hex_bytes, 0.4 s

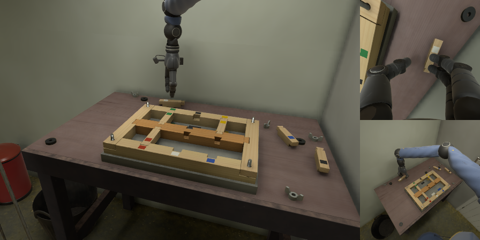R -30 397 1106, -1 100 -1, -13 1 99, 43, tips 0 -33 177, 15 32 178, -15 32 178. Base. Camera 499, 1 45 89, 100 -3 0

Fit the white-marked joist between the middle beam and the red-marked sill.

7B99DA93C7F37F2A5EB8C800800800800800800800800800800800800
